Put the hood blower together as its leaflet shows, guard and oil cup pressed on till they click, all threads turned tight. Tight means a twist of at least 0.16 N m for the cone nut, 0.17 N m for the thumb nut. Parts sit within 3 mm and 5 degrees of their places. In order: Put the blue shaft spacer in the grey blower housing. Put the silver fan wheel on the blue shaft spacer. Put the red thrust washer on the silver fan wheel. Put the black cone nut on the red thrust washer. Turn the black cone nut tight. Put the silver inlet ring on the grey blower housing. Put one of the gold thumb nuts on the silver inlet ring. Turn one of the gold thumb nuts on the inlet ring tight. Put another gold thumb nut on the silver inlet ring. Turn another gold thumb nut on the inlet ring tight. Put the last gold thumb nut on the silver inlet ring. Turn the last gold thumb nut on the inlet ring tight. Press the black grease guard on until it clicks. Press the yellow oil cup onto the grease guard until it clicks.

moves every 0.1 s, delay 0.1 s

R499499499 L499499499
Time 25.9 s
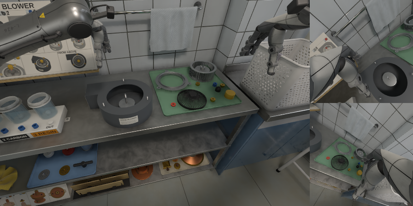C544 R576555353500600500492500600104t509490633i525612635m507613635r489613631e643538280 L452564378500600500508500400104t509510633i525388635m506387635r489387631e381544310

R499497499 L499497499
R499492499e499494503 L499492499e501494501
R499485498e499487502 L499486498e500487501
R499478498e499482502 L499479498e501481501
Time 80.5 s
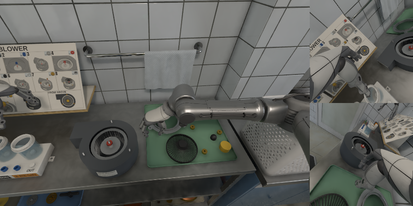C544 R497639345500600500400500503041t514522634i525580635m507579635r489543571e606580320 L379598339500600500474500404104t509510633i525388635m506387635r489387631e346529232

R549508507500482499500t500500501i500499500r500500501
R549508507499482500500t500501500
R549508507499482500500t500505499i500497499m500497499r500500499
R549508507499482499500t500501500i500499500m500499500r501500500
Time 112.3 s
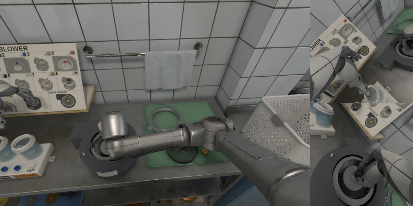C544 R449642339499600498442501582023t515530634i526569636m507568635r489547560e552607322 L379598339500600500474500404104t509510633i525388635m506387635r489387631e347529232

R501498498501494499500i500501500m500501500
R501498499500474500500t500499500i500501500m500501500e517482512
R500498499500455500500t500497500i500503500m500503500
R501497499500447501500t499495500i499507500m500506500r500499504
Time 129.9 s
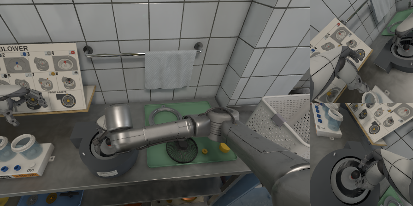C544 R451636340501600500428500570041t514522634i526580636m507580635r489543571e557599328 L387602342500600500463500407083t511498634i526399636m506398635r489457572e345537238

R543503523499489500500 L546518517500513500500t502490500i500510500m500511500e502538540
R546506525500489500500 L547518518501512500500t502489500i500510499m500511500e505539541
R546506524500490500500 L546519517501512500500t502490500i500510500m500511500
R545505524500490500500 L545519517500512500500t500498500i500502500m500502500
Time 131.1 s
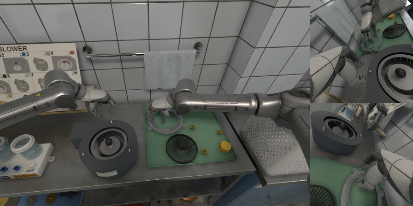C544 R505645370500600500404500528041t514522634i525580636m507580635r489543571e605578322 L444627365500600500418500442037t514475634i525422635m506422635r489457571e363577287

R543512524500489500500 L545519517501512500500
R542512522500489500500 L544520517501512499500
R537510519500489500500 L543522516501512499500
R530508516500490499500 L543523516501512500500
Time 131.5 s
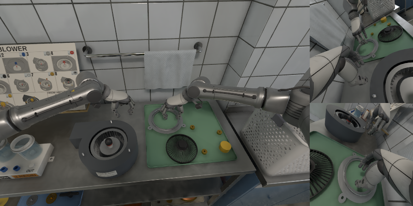C544 R524651381499600500401499511041t514522634i525580636m507580635r489543571e608575320 L464637373500600499409499459041t514478635i525421635m506421635r489457571e379584301

R523507512500491499500 L542523516501512500500
R516505508500492499500 L540522516501512500500
R509501504500494499500 L536521514501512500500
R503499501 L530517511501512499500
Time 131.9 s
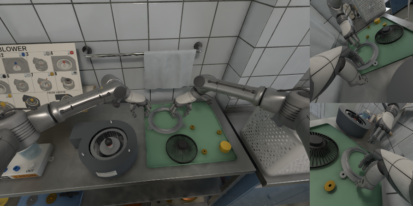C544 R534654386499600500400499499041t514522634i525580636m507580635r489543571e606578320 L480646380500600499403499474041t514478635i525421635m506421635r489457571e399589312

L522512508501511499500
L515508506501509500500
L508504503501506500500
hold
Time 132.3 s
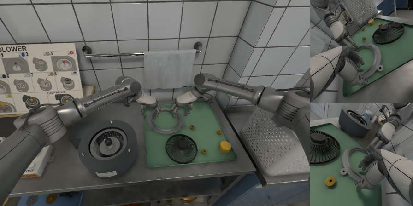C544 R536655387500600500400500495041t514522634i525580636m507580635r489543571e605578321 L492653384500600499400500492041t514478635i525421635m506421635r489457571e415590318

hold
hold
hold
hold
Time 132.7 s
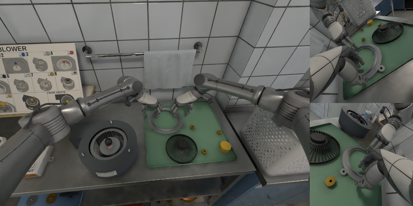C544 R536655387500600500400500495041t514522634i525580636m507580635r489543571e605578321 L494654385500600500400500495041t514478635i525421635m506421635r489457571e416590318

R499499499
R498499499 L498499499
hold
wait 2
R499502499
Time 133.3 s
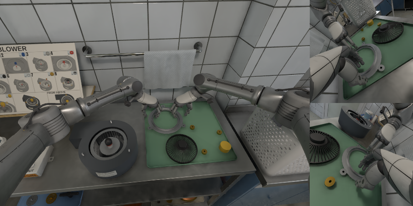C544 R535655387500600500400500495041t514522634i525580636m507580635r489543571e605578321 L494654385500600500400500495041t514478635i525421635m506421635r489457571e416590318

R499507500
R499513499
R499516499
R499514499
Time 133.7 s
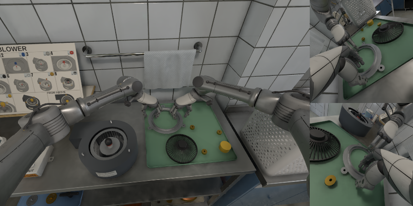C544 R535659387500600499400500495041t514522634i525580636m507580635r489543571e603580321 L494654385500600500400500495041t514478635i525421635m506421635r489457571e416590318

R500509499
R500504498
hold
L499499499
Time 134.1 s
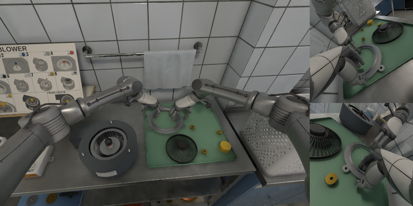C544 R535663388500600500400500495041t514522634i525580635m507580635r489543571e602583321 L494654385500600500400500495041t514478635i525421635m506421635r489457571e416590318

Rt500502500i500498500m500498500
Rt501505500i500495500m500495500
hold
Rt501505500i500495500m500495500
Rt501504500i500494500m500495500
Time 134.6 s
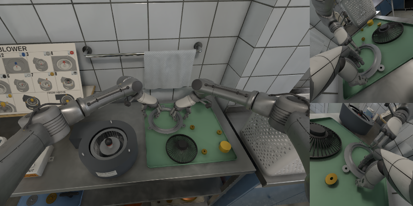C544 R535663388500600500400500495034t514525634i525577636m507575635r489543571e602583321 L494654386500600500400500495041t514478635i525421635m506421635r489457571e416590318

Rt501504500m500495500
Rt501504500i500494500m500500499
Rt500499500i500494500m500501500
Rt500501500i500498500m500498500
Rt501507498i499496498m500495499r500500499
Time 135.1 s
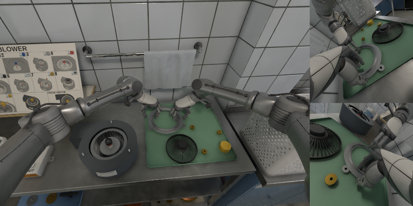C544 R535662388500600500400500495030t515527634i526572636m507573635r489543571e602583321 L494654386500600500400500495041t514478635i525421635m506421635r489457571e416590318

Rt501513497i499494498m500493498r500500497
Rt501515496i499492497m500493497
Rt501514497r500500497
Rt501514497i499493498r500500497
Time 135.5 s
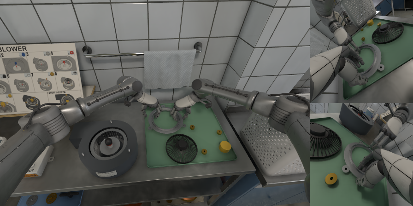C544 R535663388500600500400500495026t515529634i525571635m507571635r489543569e602583321 L494654386500600500400500495041t514478635i525421635m506421635r489457571e416590318

Rt501514497r500500497
Rt501514497r500500497
Rt501514497r500501497
Rt501514497r500501497
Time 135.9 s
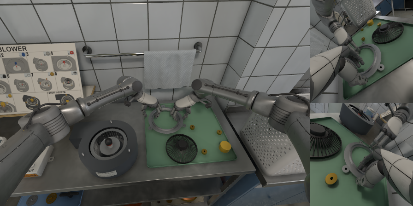C544 R535663388500600500400500495026t515529634i525571635m507571635r489543565e602583321 L494654386500600500400500495041t514478635i525421635m506421635r489457571e416590318

Rt501514497r500501497
R500500499t501514497
R504500499t501514497r500501498 L502499499
R509500499t501513497m499493498e499498502 L505499499
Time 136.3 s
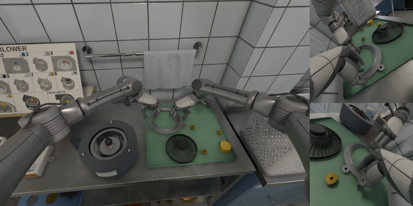C544 R536663388500600500400500495026t515529634i525571635m507572635r489545561e602583321 L494654386500600500400500495041t514478635i525421635m506421635r489457571e416590318

R512500500t500513497r500502499 L510499499
R512500500t500513497 L513499499
R507500499t500513497 L510499499
Rt500513497
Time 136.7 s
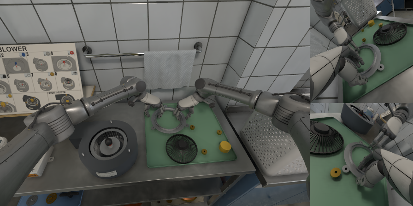C544 R540663388500600500400500495026t515529634i525572635m507572635r489547560e604582320 L498654386500600500400500495041t514478635i525421635m506421635r489457571e419590319

Rt500513497
Rt500513497
Rt500513497
Rt500513497 L498503499e503498502
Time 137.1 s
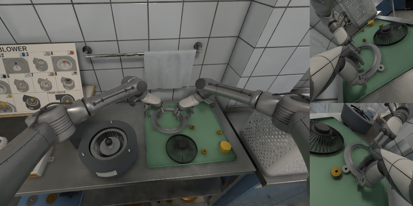C544 R540663388500600500400500495026t515529634i525572635m507572635r489547560e604582320 L499654386500600500400500495041t514478635i525421635m506421635r489457571e420591319

Rt500513497 L497507500
Rt500513497 L497512500
Rt500513497 L499517499
Rt500513497 L499516499
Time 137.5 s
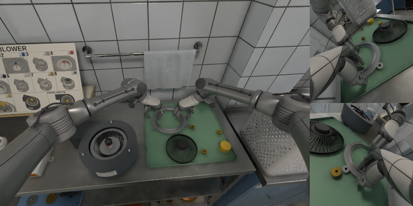C544 R540662388500600500400500495026t515529634i525572635m507572635r489547560e604582320 L498657386500600500400500495041t514478635i525421635m506421635r489457571e421591319

Rt500513497 L500512498
Rt500513497 L499506498
Rt500513497
Rt500513497 L499502499t501495499i500503500m500503500
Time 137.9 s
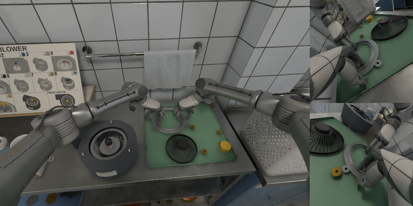C544 R540663388500600500400500495026t515529634i525572635m507572635r489547560e604582320 L498663386500600500400500495041t514478634i525421635m506421635r489457571e423593319

Rt499513497 Lt501494500i500504500m500504500
Rt499513497i500493499 Li500504500m500504500
Rt499513497 Li500504500m500504500
Rt499513496 Lt501494499i500504500m500504500
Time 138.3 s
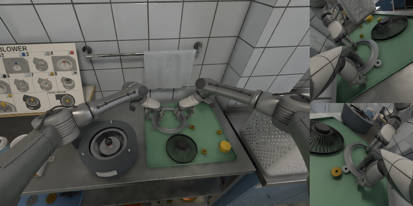C544 R540663388500600500400500495026t515529634i526571635m507572635r489547560e604582321 L498663386500600500400500495035t514476635i525424635m506425635r489457571e423593319

Rt499514496 Li500501500m500499500
Rt499514496 Lt501493500i500499500
Rt499513496
Rt499513496
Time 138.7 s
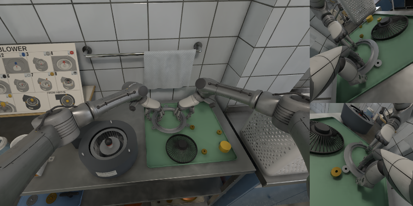C544 R540662388500600500400500495026t515529634i526571636m507572635r489547560e604582321 L498663386500600500400500495030t515472634i525426635m506425635r489457571e423593319

Rt499514496 Lt501495500
Rt499514497 Lt501494500
Rt499514497 Lt501493499
Rt499514497 Lt501492499
Rt499514496 Lt501494499i500501500m500501500
Rt499514496 Lt501489497i500504499m500504499r500499498
Rt499514496 Lt502484495i499507498m500506498r500500497
Rt499514497 Lt502483495i499508498m500507498r500500497
Rt499514497 Lt501484496i499507499r500500497
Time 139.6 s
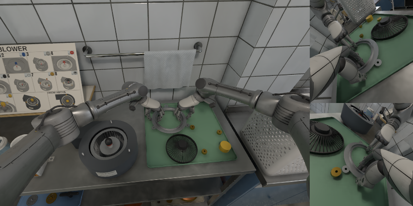C544 R540662388500600500400500495026t515528634i526571636m507571635r489547560e604582321 L498662387499600500400499495026t516468634i525425635m507425635r489457569e423593319

Rt499514497 Lt501484496r500500497
Rt499514496 Lt501484496r500500497
Rt499514496 Lt501484495r500499497
R500498499t499514496 L500500498t501484495r500499497
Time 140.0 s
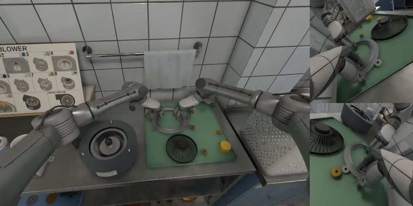C544 R540662388500600500400500495026t515528634i526571636m507571635r489547560e604582321 L498662387500600500400500495026t516468635i525426635m507425635r489457566e423593319

R500495499t499514496 L500495498t501484495r500499497
R499490499t499514496 L500490498t501485496r500499497
R499485498t499514496 L499485498t501485496
R497479496t499514496 L497479496t501485496r500499499
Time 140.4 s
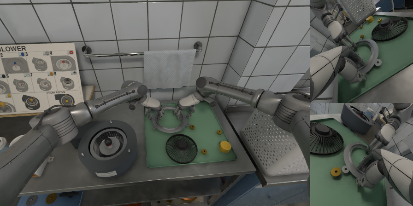C544 R540660388500600500400500495026t515528634i526571636m507571635r489547560e604581320 L498660386500600500400500495026t516467634i525425635m507425635r489455561e422592318

R493472494t499514497 L493472494t501485496r500499499
R486469491t499514497 L486469490t501485496
R479470486t499514497 L479470485t501485496
R474473481t499514496e501485503 L474473482t501485496e467488493
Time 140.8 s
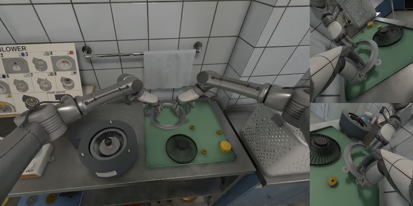C544 R536649385500600500400500495026t515528634i526571636m507571635r489547560e608576319 L494649383500600501400500495026t516467634i525425635m507425635r489454560e414589318

R473473480t499514496 L473474480t501485496
R472475480t499514496 L472477479t500485496
R471480479t499514496 L470481479t500485496
R469484477t499514496 L468485478t500485496
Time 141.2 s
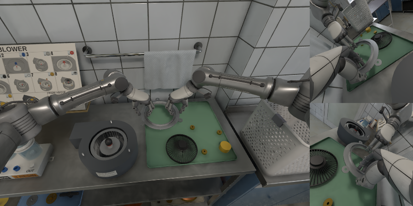C544 R525638377500600500400500495026t515528634i526571636m507571635r489547560e610569320 L482639375500600501400500495026t516467635i525425635m507425635r489454560e398584314

R467488477t499514497 L467489477t500485496
R466491476t499514497e490497507 L466491476t500485496
R466492476t499514497e488497508 L466492476t500485496
R467492476t499514496e485500509 L467493476t500485496
